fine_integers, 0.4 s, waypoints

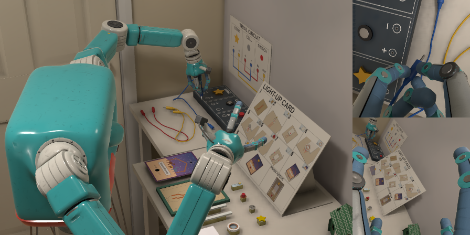R 438 -194 432, 32 94 -11, 94 -33 -12, 126, tips 0 -73 123, 72 0 123, 0 72 123, -72 0 123. L 410 670 112, 21 1 -98, -20 -98 -6, 0, tips 0 18 123, 11 0 124, 0 17 79, -9 0 123. Base. Camera 290 -1390 1159, 1 87 -50, 100 -2 -2
43789,-19423,43200,-15833,-9958,-12965,12610,0,-7256,12322,7237,0,12328,0,7237,12328,-7238,0,12328,41043,67044,11228,-30705,3209,-3276,0,0,1814,12309,1071,0,12384,0,1716,7917,-868,0,12283,0,0,0

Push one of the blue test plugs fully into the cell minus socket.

43790,-19413,43204,-15833,-9965,-12970,12610,0,-7253,12323,7235,0,12329,0,7235,12329,-7235,0,12329,41399,72168,11466,-27832,4824,-3708,0,0,1821,12313,-225,0,11737,0,1686,7930,337,0,11632,0,0,1
